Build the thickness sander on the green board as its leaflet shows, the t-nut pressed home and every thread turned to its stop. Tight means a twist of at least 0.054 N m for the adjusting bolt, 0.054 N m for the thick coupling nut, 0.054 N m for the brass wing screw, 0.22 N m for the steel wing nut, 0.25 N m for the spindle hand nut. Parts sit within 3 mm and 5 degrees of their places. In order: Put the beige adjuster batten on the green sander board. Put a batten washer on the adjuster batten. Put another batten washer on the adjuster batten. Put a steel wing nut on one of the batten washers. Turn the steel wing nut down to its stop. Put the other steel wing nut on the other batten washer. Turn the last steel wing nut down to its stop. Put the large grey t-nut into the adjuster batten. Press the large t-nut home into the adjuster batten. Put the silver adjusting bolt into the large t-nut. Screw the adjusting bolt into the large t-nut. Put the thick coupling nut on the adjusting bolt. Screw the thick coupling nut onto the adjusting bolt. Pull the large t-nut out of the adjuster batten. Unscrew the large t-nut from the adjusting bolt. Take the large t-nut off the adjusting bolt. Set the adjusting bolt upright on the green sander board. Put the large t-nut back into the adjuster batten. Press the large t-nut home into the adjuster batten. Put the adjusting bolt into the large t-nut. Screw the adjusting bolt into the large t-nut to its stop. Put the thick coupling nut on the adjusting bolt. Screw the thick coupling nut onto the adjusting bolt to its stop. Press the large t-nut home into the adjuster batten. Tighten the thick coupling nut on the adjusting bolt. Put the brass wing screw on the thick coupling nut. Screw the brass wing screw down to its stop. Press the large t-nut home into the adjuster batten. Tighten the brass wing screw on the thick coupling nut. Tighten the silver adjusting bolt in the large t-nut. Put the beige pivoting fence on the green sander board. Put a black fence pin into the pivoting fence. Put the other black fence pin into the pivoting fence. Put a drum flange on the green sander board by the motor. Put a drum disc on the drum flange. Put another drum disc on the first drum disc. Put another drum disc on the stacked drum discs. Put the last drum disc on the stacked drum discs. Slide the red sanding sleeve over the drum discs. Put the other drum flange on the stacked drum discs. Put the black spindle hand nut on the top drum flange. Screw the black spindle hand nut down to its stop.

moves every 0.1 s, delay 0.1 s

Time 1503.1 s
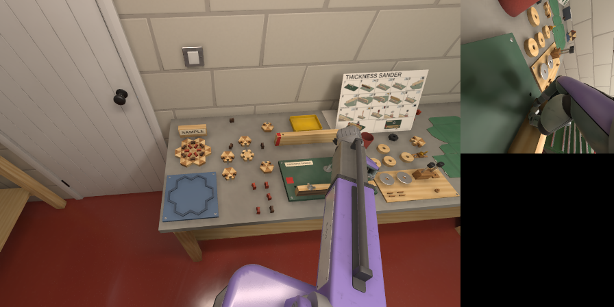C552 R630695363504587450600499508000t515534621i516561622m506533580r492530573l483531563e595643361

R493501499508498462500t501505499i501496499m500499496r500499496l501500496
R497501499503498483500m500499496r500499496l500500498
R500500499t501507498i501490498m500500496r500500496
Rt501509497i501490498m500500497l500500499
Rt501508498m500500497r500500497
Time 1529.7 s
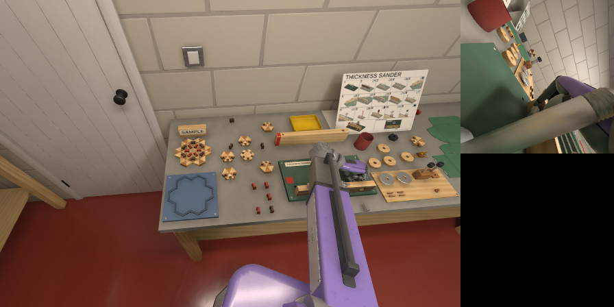C552 R630695363543580458590456507000t515535621i516562622m507533578r492529571l484530561e576657355

Ri502488497m500499496r500499496
Rt501507498i501491498
Rt500502499i500497499m500500501r500500501l501500501
R501499500499500504500t500499500i500501500m500501503
R504498500496501521500
R507498500493501539500t500499500m500500501
R509498500491501550500t500499500i500501500
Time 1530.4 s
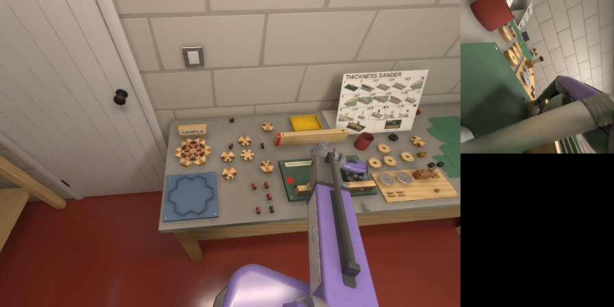C552 R630695363534583456594466508000t514534621i516565622m507533577r492529570l484530560e579654356

R508498501490500553500t500497500i500503500
R508499501491499554500t501491500i500507500m500501503r500501502l499500502
R508500501493499551500t501489500m500501504r500502505l500499504
R506500500496499533500t500493501i499505501m500501505r499502505l499501507
R503499499499500515500m500501505r499501505l499501507
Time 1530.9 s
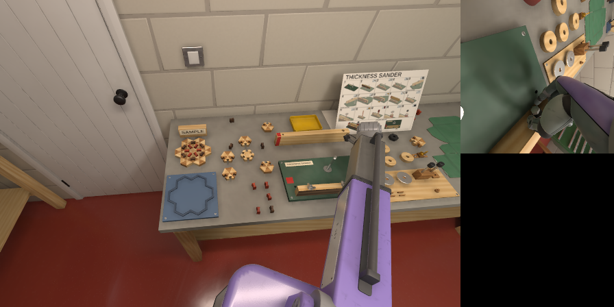C552 R630695363462573443586551507011t515526621i516570622m507533580r492530572l483530562e615639365

Ri499500500l499501504
Rm499501503r500501502l500501503
Rm499501502l500501502
R500500499499500504500t500505500i500494500m500502502l500502503
R501501499499500511500t501506500i501491500
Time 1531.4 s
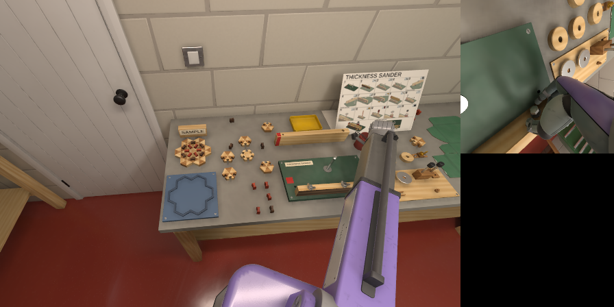C552 R631695363452567442578562507015t515523622i515571623m506535585r491531578l483531568e621639366

R502501499499500513500t500506500i500494500m500501501
Rt500505500i500496500
Rt500505500i500497500l500500501
Rt500502499
Rt501506498i501493499m500499498r500499497l500500499
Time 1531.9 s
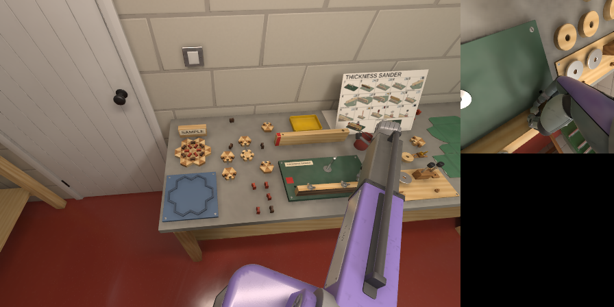C552 R631695363444559441569572506003t515531622i516563622m506536587r491532578l482532570e627640367

Rt501510496i502488497m500498496r500499496l501499496
R498498499501500487500t501512496i502486497m500498496r500499496l502499496
R495497499503501466500t501512496i502486496m500498496r500499496l502499496
R492496498506501448500m500498496r500499496l502500496
R490497497510501441500t502511496i502489497m501499496r500499496l501499496
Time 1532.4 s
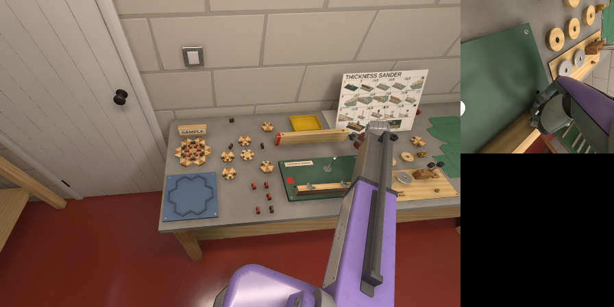C552 R631695363463574443587549506000t515534621i516560622m506534582r491531574l483531565e618639365

R490498497512500440500m501499496r500499496l501499496
R490501497512499440500t502511496i502487496m500499496r500499496l500499496
R491502499509498451500m500499496r500499496
R495501500505498474500m500499496r500499496
Rm500499496r500500496l500501498
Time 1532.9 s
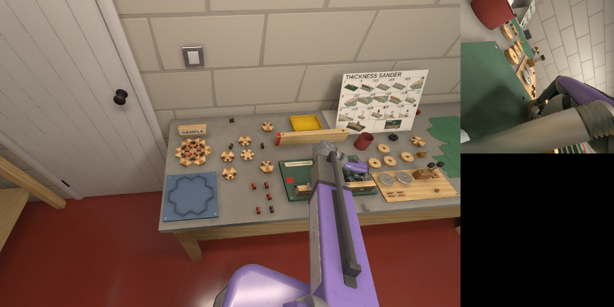C552 R630695363540581457591459507000t515535620i516562622m507532576r492529569l483530559e578655356

Rt502509497i502484496m500500497r500500496
hold
Rt502507498i502489497
Rt501503499i501497499r500500501
R500500500499500503500t500500499i500501500m500500501
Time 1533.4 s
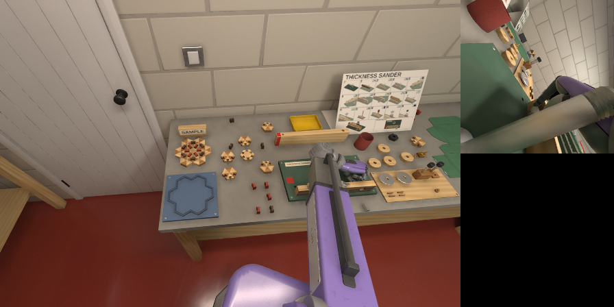C552 R630695363542580458590457507000t515535621i516562622m507532572r492529566l483531557e576657355

R503499500496501520500t500499500
R507498500493501539500i499500500
R509498500491501550500t500498500i500499500
R509498501490500553500t500497500i500502500
R508499501491499554500t500491500i500506500m500501503r500500503l500500502
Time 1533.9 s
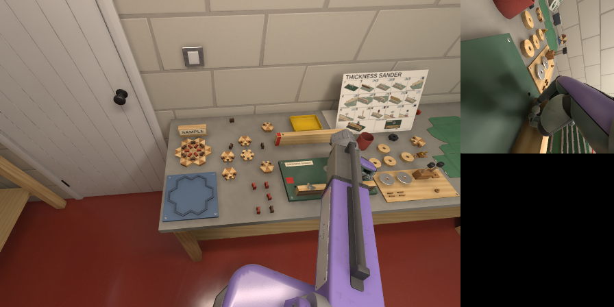C552 R630695363497586449599508508001t515532621i515565623m507532573r492529567l483531557e591645359

R508500501493499551500t501489501i500508500m500502507r500501507l500500508
R506500500496500533500t501492501m500501505l499500505
R503499500t500497501m500500506r500502507l499501509
R500499499500500503500m499501506r500501503l499502507
Rr499501503l500501506
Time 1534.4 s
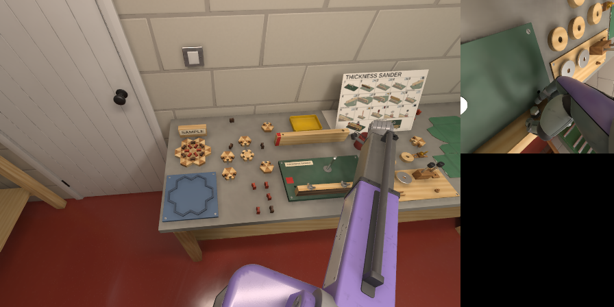C552 R631695363453567442579561506015t515522622i516573623m507533581r492530575l482531566e621639366

hold
Rm500501502r500501501
R500499498500501503500t500504500m500502503l500501501
R501500498499501511500t500507500i499497500
R501500499498500513500t500510500i500493500
R501500499499500508500t500504500i500491500
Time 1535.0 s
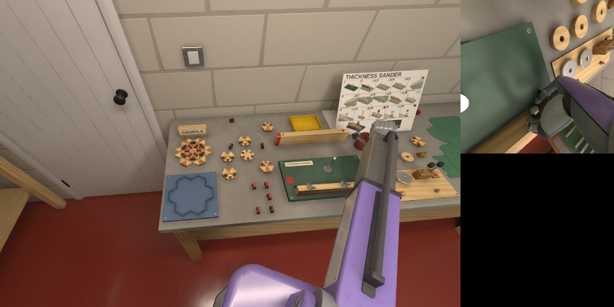C552 R631695363449563442575566506013t515526622i515572623m506535586r492532578l482532570e624639366

Rt500504500i501492500
Rt500502499i500501500
Rt501508498i501497500m500500498r500499498l501499499
R500500499500500499500t501512496i501492498m500498496r500499496l501499496
Rt501514496i501487497m500498496r500499496l502499496
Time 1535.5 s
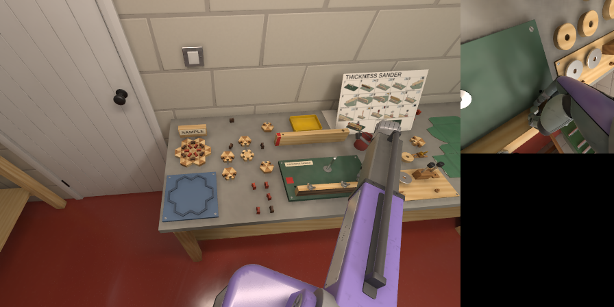C552 R631695363444559441570571505002t515534621i516565623m506536586r492532578l482532570e627640367

Rm500498496r500499496l502500496
R498498499501500488500t501513496m500498496r500499496l502500496
R495497498503500466500m500499496r500499496l501499496
R492496497506501449500t502514495m501499496r500499496l501499496
R491497497510501441500m501499496r500499496l500499496
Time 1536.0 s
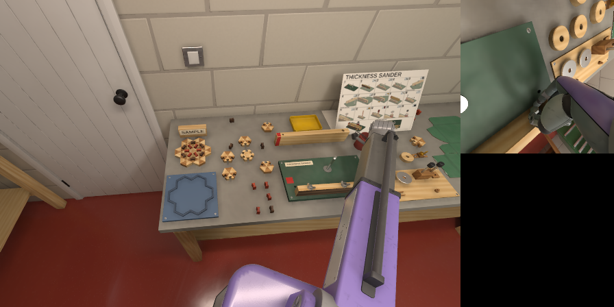C552 R631695363457569442582556506000t515535622i516562622m506533580r492530572l484531563e618639366

R491499497512500440500m500499496r500499496
R491501497511498439500m500499496r500499496l500500498
R492502498509498451500m500499496r500500496l500501498
R496501500505498473500
Rt501512495m500500497r500500496
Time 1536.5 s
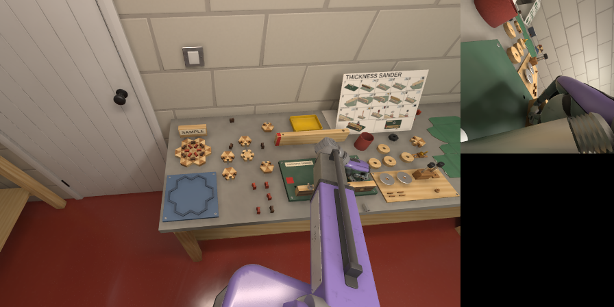C552 R630695362537582456592462507000t515536621i516563622m507532574r492529567l483531558e578655356

hold
hold
R500500499t501506498i501494499r500500499
R501499499500500504500t501500500i500499500m500500501r500500501
R504498499497501521500t500499500i500501500
R507498500493502539500t500499500
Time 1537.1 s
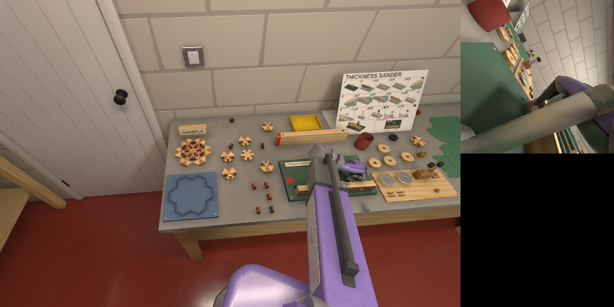C552 R629695363542580457590457508000t515536621i515564622m507532571r492529565l483531557e576657356

R509498500491501550500t500499500i500501500
R509499501490500553500t500499500
R508499501491499554500t500495500i500504500m500500501r500500501
R508500501493499551500t500491500i500506500m500500505r499501506l499501504
R505499500497500533500t500491500i500506500m499502510r499501506l499500506
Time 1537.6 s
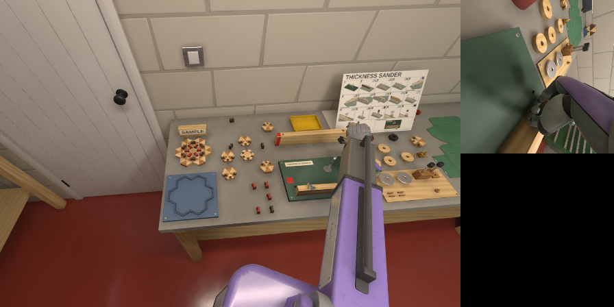C552 R630695363474579444593535507002t515532622i515566623m507532573r492529566l483531557e607640363

R503499500499500514500t500495500r499502509l500500509
R500499499i500501500r500502507l500501507
Ri500499500m500501503r500502505
Rm500501503r500501503l500501505
hold
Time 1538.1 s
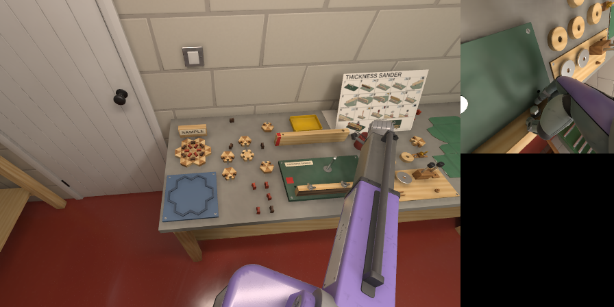C552 R631695363453567442579561506013t515524622i516571623m506534583r491531577l482532567e621639366

R500500498500500501500t500501500i500501500m500502503
R500500499499500508500t500505500i500497500
R501501499499501514500t500508500i500494500
R502501499499501511500t500504500i500491499
Rt500504500i500497500r500500499
Rt500503500i500498500
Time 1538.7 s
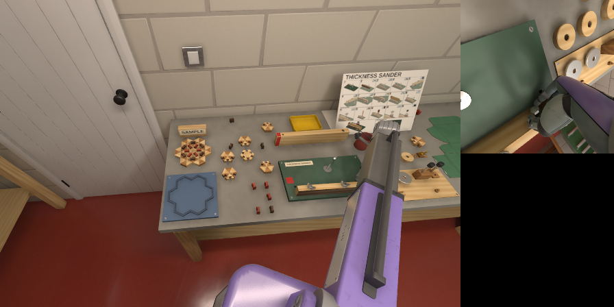C552 R631695363445559442570571505005t515530622i516565623m506536586r491531579l482532570e627640367

hold
Rt499503500i500497499
R499499499501500496500t500503499i500496499
R496497498502500477500t501508497i501492498m500499496r500499496l501499498
R493496498504500456500t501509497i501491499m500498496l501499496
